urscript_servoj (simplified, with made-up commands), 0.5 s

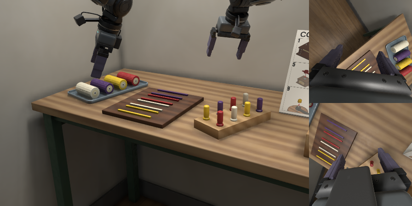R joints -23 12 -54 104 56 -52 23, 237 -64 209, 40 -1 -91, -37 -92 -15, 94. L joints -9 52 -39 106 -17 -65 -35, 319 360 206, 28 29 -91, 94 -30 19, 94. Torso joints 765. Base. Camera -670 641 459, 84 -41 -35, -44 -89 -3
right: servoj([-0.3944, 0.2066, -0.9425, 1.8216, 0.9792, -0.9063, 0.3948])
right: rq_move(0)
left: servoj([-0.1559, 0.9082, -0.6872, 1.8504, -0.2895, -1.1348, -0.6193])
left: rq_move(0)
set_torso([0.765])
set_base([0.000, 0.000, 0.0000])

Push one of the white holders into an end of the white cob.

right: servoj([-0.3931, 0.2054, -0.9433, 1.8202, 0.9819, -0.9054, 0.3932])
left: servoj([-0.1568, 0.9084, -0.6844, 1.8507, -0.2924, -1.1327, -0.6182])
set_base([0.020, 0.064, -0.3188])
